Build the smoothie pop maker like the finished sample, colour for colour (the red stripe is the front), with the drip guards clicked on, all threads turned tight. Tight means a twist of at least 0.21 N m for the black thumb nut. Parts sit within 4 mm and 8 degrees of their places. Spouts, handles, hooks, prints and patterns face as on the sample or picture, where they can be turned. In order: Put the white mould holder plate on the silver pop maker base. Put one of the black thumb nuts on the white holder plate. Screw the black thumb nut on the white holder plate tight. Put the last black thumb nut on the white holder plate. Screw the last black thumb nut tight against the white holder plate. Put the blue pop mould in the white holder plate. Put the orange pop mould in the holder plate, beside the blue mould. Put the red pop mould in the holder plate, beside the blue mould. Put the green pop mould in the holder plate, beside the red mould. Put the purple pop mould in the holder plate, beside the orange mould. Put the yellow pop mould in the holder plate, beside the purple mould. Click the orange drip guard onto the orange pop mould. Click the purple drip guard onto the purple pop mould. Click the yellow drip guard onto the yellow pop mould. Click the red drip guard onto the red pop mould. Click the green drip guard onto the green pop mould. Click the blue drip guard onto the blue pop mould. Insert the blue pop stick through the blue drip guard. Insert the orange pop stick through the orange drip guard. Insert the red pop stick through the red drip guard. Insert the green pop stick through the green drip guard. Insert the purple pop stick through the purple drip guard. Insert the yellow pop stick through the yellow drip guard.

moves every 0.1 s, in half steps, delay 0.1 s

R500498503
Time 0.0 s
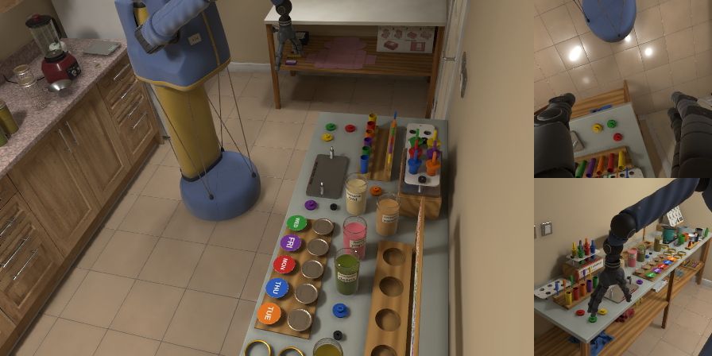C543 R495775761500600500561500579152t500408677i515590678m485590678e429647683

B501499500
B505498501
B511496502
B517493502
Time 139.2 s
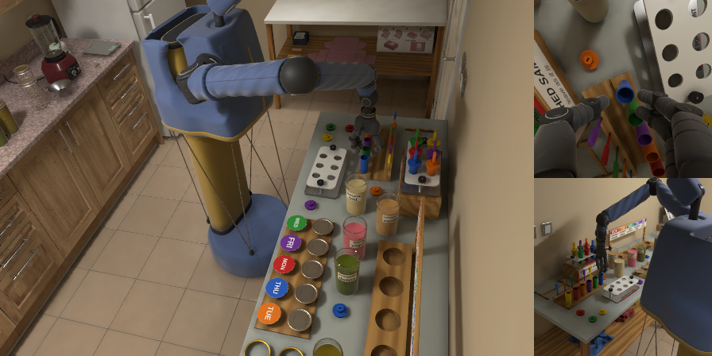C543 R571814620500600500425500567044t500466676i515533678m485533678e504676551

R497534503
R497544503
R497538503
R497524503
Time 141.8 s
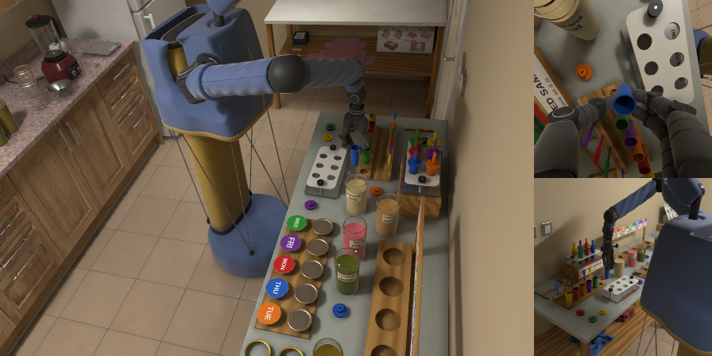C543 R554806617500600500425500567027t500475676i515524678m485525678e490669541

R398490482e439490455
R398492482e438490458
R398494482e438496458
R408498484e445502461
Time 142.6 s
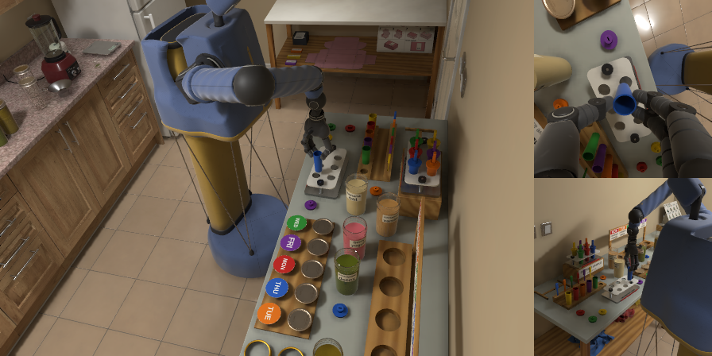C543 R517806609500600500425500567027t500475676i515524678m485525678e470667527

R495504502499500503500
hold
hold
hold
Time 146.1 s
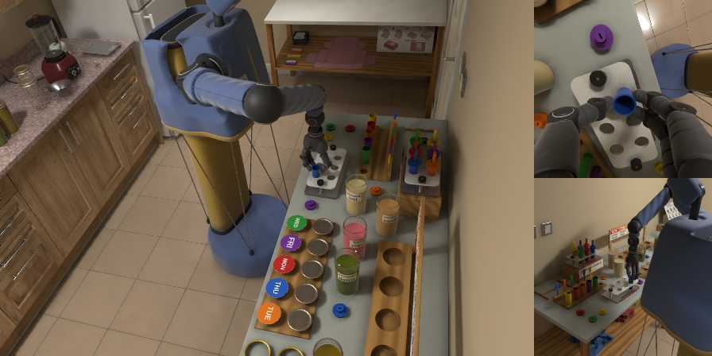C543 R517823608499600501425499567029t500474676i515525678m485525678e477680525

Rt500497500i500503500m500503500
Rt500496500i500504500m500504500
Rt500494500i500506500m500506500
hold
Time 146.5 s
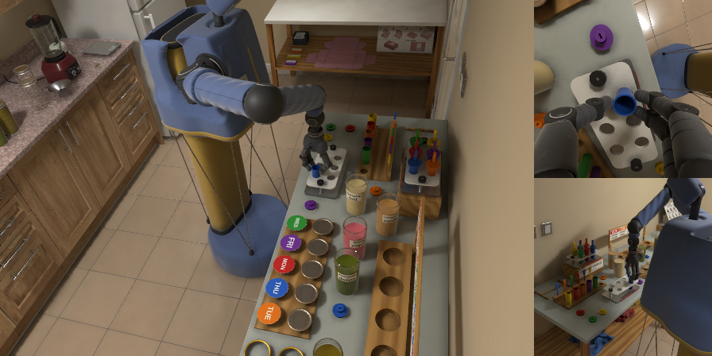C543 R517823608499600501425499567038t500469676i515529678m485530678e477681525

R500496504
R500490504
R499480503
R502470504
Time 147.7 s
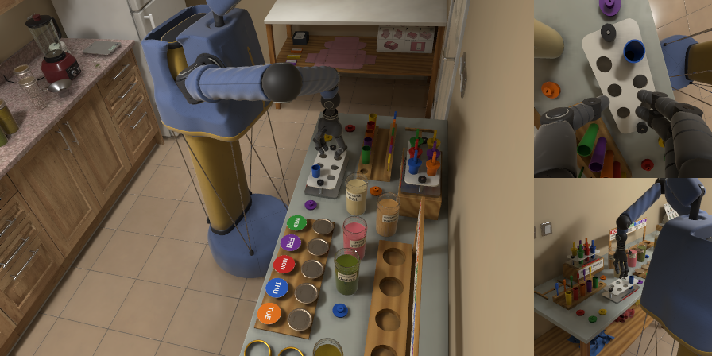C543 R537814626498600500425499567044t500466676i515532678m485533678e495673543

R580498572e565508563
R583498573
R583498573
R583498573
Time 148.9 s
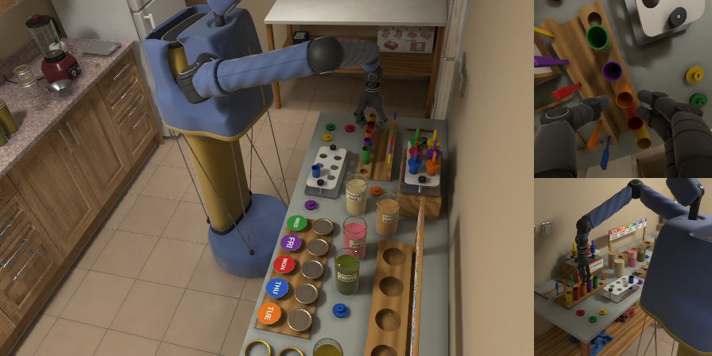C543 R582814664499600499425500567044t500466676i515532678m485533678e526679585

R502498505
R499498503
hold
hold
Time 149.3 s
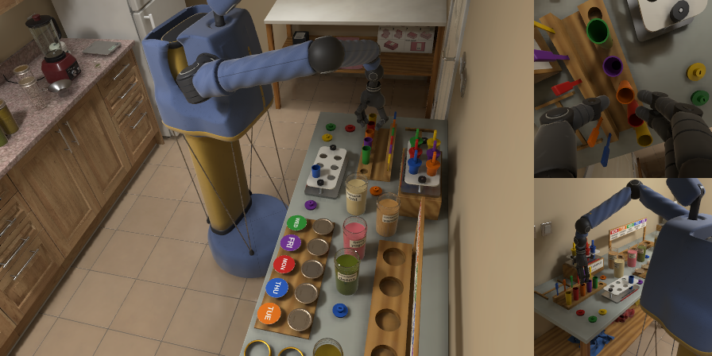C543 R583814665500600500425500567044t500466676i515532678m485533678e526679585

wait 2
R499506503
R497518503
R495534504
R495544504e511530500
R497538503e509526500
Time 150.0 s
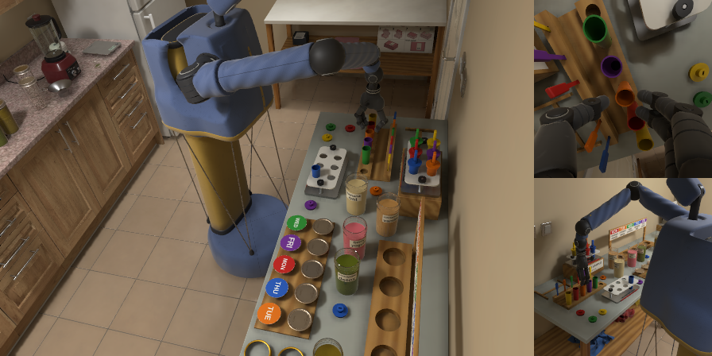C543 R582819665500600500425500567044t500466676i515532678m485533678e528684585

R499524503e506518499
Re504512498
R499502503
hold
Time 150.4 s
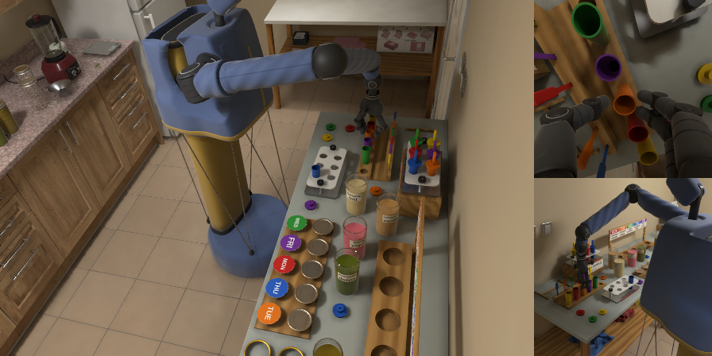C543 R582824665500600500425500567044t500466676i515532678m485533678e529686585

hold
hold
Rt500507500i500492500m500492500
Rt500511500i500489500m500488500
Ri500489500
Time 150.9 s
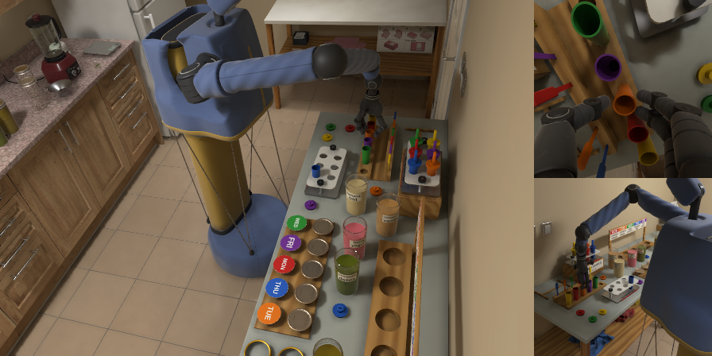C543 R582824665500600500425500567030t500473676i515525678m485526678e529686586

Rt500502500i500498500m500498500
Rt500506498i500496499m500496498
Rt500511496i500493497m500492497
R499492503t500512496i500492497m500491497
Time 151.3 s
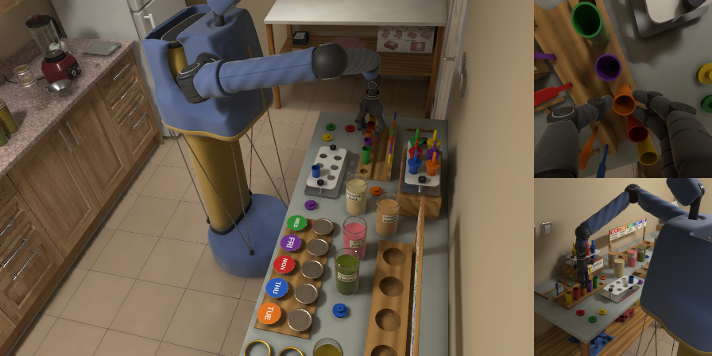C543 R582824665500600500425500567028t500474676i515524678m485525678e529686585

R499482503t500513496i500490497m500489497
R498468501
R498452501500502500500i500490497
R498434501500506500500e484462494
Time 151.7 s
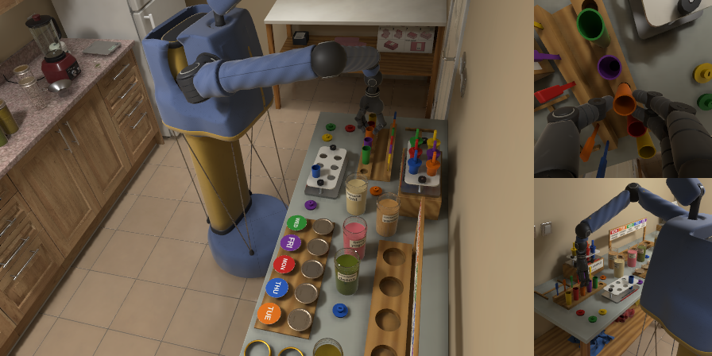C543 R582818665500600500426500567027t500475676i515524678m485524678e527682585

R498418501500510500500e480452494
R493408494500514500500e472448486
R484402483501518502500e465446474
R469412465501520502500
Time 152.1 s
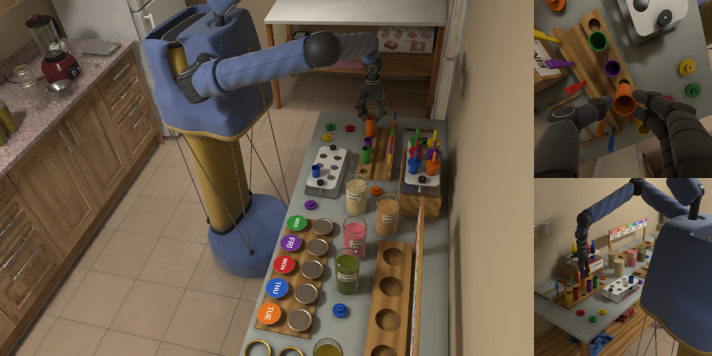C543 R581800663500600500433500574027t500475676i515524678m485524678e521671581

R455432448498520501500
R442462434499518503500
R436490424499518503500
R431510419501520502500e448510416
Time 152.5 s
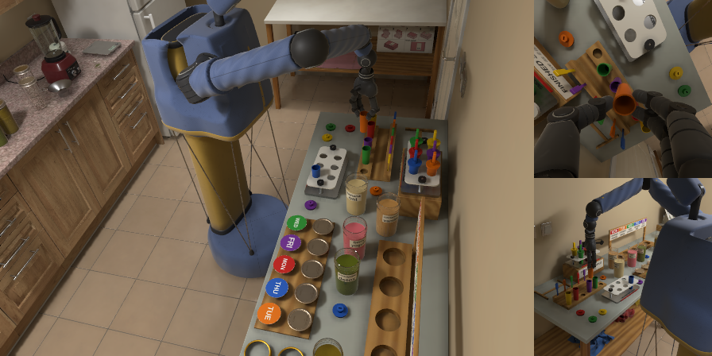C543 R570791649500600500444500583027t500475676i515524678m485524678e510666566

R431522419501520502500e447512419
R433526422498520501500
R431528423498520501500
R430528421499520503500
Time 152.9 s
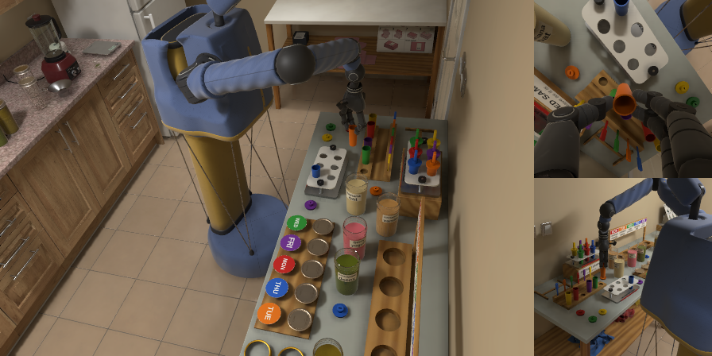C543 R555796631500600500457500590027t500475676i515524678m485524678e498669549

R432526421499520503500e436524424
R432526421499520503500e432518430
R434526424498518501500e432520434
R439524431498516501500e433522438
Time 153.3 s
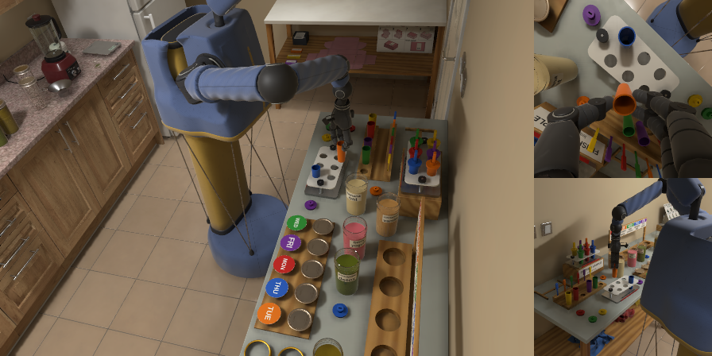C543 R541802614499600500471500596027t500475676i515524678m485524678e484673533

R448520442498514501500e442522449
R464514457501512502500e453516462
R475508474500508500500e467510475
R488502488e483508486
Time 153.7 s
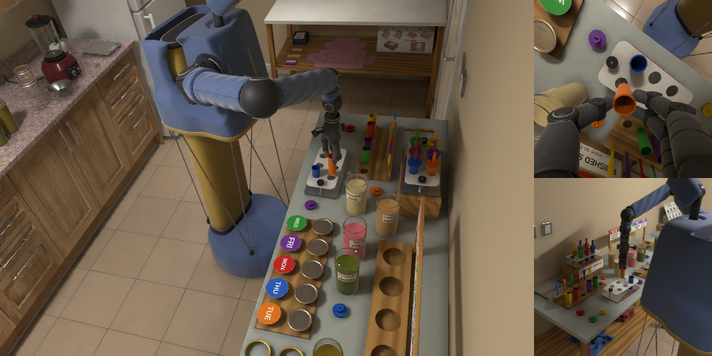C543 R532806603500600500479500598027t500475676i515524678m485524678e473676525

R495498498498500501500
hold
R499498503
hold
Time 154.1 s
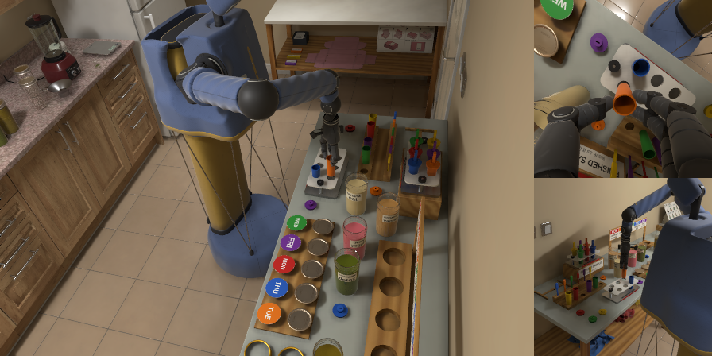C543 R532807603499600500479500598027t500475676i515524678m485524678e473676525

hold
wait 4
R499504503
R500512504
R500516504
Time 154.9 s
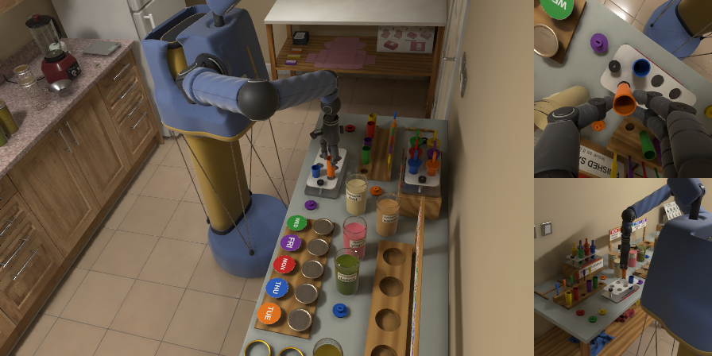C543 R532808603499600500479500598027t500475676i515524678m485524678e474677525

R499516503
R499514503
R499512503
hold
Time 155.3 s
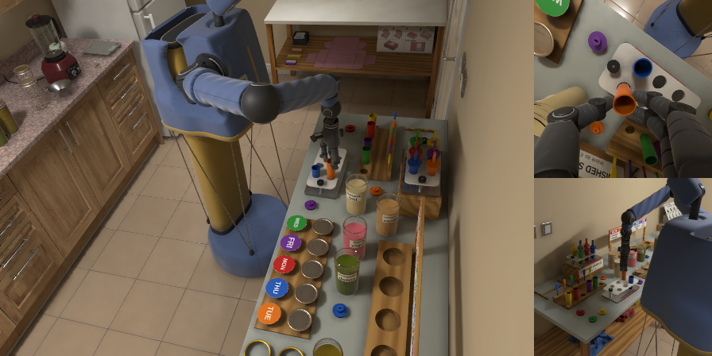C543 R532812603499600500479500598027t500475676i515524678m485524678e475680524

R499500503
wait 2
R499508503
R499520503
R499536503
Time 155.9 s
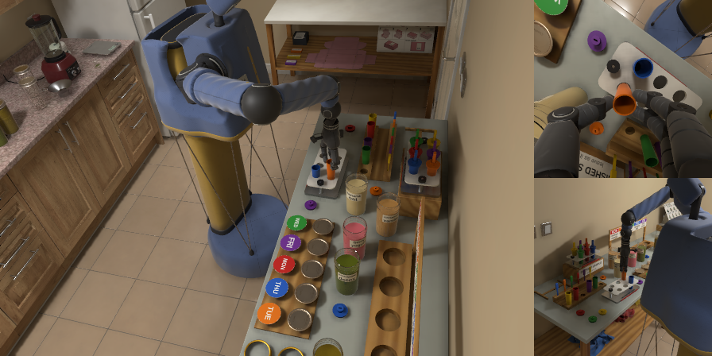C543 R532814603499600500479500598027t500475676i515524678m485524678e476682524

R501546502e511534495
R499540503e509528496
R499526503e505520496
R498512505
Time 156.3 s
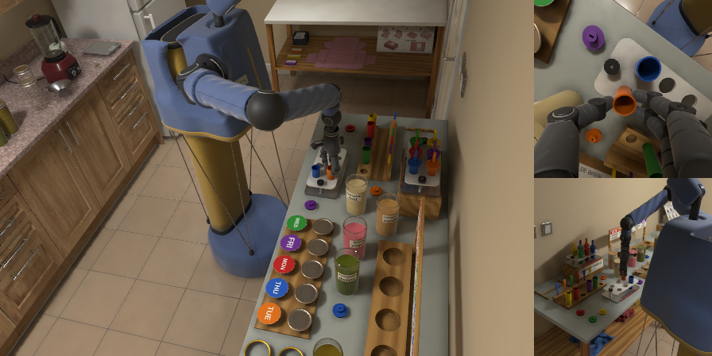C543 R532822603499600500479500598027t500475676i515524678m485524678e478687524

hold
hold
hold
Rt500506498i500495499m500495499
R499498503500502500500t500499500i500499500m500499500
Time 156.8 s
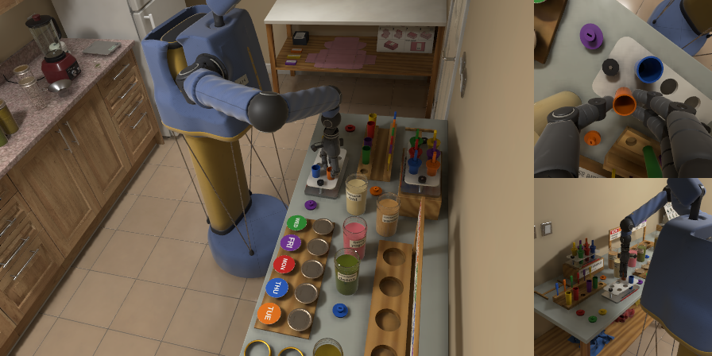C543 R532823603499600500479500598027t500475676i515524678m485524678e479687524

Rt500498500i500502500m500501500
Rt500498500i500503500m500503500
Rt500497500i500504500m500504500
Rt500494500i500506500m500507500
